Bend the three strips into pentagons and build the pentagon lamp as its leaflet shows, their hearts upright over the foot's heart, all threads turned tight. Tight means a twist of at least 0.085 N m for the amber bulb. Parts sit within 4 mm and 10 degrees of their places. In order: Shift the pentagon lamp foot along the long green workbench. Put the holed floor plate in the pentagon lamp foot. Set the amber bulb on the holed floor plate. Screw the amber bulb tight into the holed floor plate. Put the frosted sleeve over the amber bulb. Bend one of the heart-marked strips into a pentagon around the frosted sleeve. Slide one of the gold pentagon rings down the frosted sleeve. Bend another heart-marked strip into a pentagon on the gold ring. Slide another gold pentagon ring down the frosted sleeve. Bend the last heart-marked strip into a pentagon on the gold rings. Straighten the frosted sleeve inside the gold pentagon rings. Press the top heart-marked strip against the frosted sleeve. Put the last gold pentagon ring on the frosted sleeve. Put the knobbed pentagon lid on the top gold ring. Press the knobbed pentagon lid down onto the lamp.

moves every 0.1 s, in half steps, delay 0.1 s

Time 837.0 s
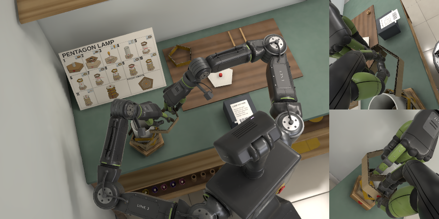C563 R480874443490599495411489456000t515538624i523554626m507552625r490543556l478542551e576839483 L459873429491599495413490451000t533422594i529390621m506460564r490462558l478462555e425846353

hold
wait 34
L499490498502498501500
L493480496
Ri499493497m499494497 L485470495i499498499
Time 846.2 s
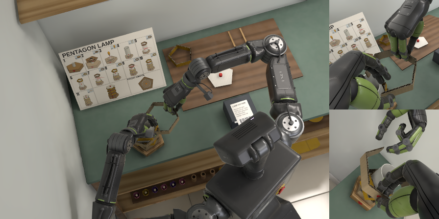C563 R480874443490599495411489456000t515539624i524553625m507552625r490543556l478542551e576840483 L460865421543590509503508400025t515474624i524434625m506433625r490460565l479461559e421848322

Li500501500r500500501l500500501
L503502497t500499500i500499500e500492500
L502518499498500499500
L502532501t500496500i500505500m500505500
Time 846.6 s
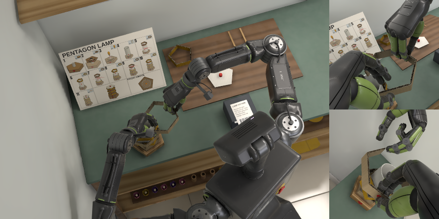C563 R480874443490599495411489456000t516539624i524554625m507552625r490543556l478542551e576840483 L460866422542590509503508400023t515472624i524434625m506434625r490460566l478461559e421847322

L502534501i500505500
L500526500i500505500m500505500
L501514498t499497500i500505500m500505500
Lt499497500i500505500m500505500
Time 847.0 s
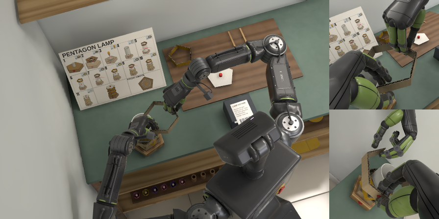C563 R480874443490599495411489456000t516539624i524554625m507552625r490543556l478542551e576840483 L460873422542590508503507400014t516468624i524439625m506439625r490460566l478461560e421850321

Lt500497500i500506500m500505500
Lt500496500i500506500m500505500
Lt500496500i500506500m500505500
Lt500496500m500505500
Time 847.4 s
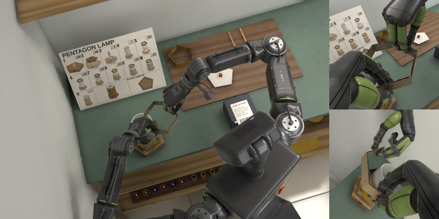C563 R480874443490599495411489456000t516539624i524554625m507552625r490543556l478542551e576840483 L460873422542590508504507400004t515464624i524446626m506445625r490460566l478461560e421850321

Lt500499500i500502499m500501500
Lt501494498i499504498m500502498r500500499l501500499
Lt501488496i498506497m499504497r500500497l501500497
Lt501486494i498507497m499506496
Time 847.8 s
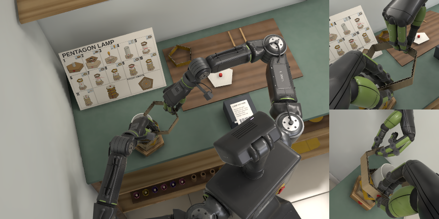C563 R480874443490599495411489456000t516539624i524554625m507552625r490543556l478542551e576840483 L460873422542590508504507400000t515463624i524448625m506447625r490460565l479461559e421850321

Rt501512496i499495499m499494497 Lt501487495r500500497
Rt500504499i500498500m500498499 Lt502487495i498508497m500506497r500500497l500500498
Rt500499500i500501500m500501500 Ll501500498
Rt500497500i500503499m500503500 Lr500500497l501499498
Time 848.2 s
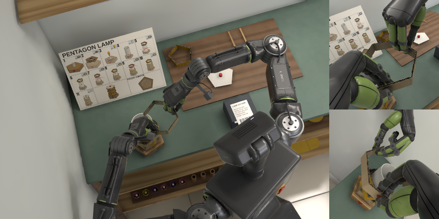C563 R480874443490599495411489456001t516538624i524555626m507553626r490543556l478542551e576840483 L460873422542590508504507400000t515462624i524448625m506448624r490460562l479461556e421850321

Rt500496500i500505500m500505500 Lr500500497l500499498
Ri500504500
Ri500502500m500506500r500499502l500499501 Lr500499497l500500498
Rt499499500i500501500m500504500r500497503l500499504
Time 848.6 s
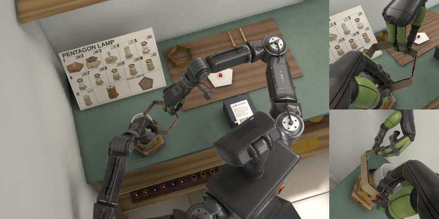C563 R480874443490599495411489456009t516534624i524559625m507558626r490543556l478542551e576840483 L460873422542590508504507400000t515463624i524448625m506448625r491460559l479460553e421850321

R502494499t499497500i500503500m499504500r500498506l500499503 Ll500499498
R504472499r500499504l501499505
R508448502l501499504 Lr499499499
R522446509r500500502l501499504
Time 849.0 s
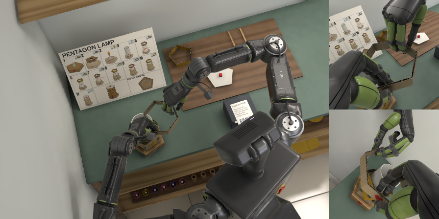C563 R481869443490599496411489456016t515531624i524562625m506562626r490541562l479540557e576838483 L460873422542590508504507400000t515463624i524448625m506448625r490459557l478459551e421850321

R540458514r500500502
R531476509r500500502 Lr500498499
Rr500500502l500500501
R502498499r500500502
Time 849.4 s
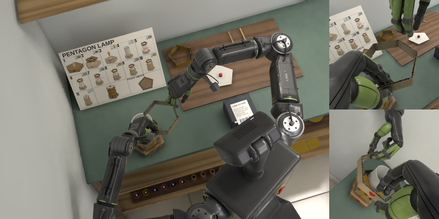C563 R486863445490599496411489456016t515531624i524562625m506562626r490540564l479539559e581836483 L460873422542590508503507400000t515463624i524448625m506448625r490457556l478459551e421850321

Rr500500502 L500498500
hold
Rt515505500i501513502m500506502r500500502
Rt538522492i503539498m501521505r500498515l500499506
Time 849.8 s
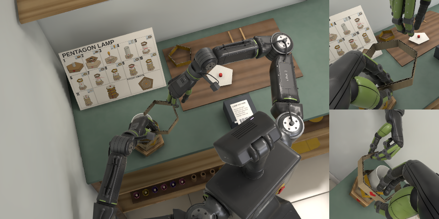C563 R486863445490599495411489456016t515531624i524563625m506562626r490540566l479539560e581836483 L460873422542590508504507400000t515463624i524448625m506448625r490457556l478459551e421850321

Rt549540477i503562486m500562497r496523547l496508530
Rt536553462i502565472m499574484r493574548l487542544
Rt505555456i499538479m498564474r492604514l478573526
Rt493536469i499516487r496583486l483571500
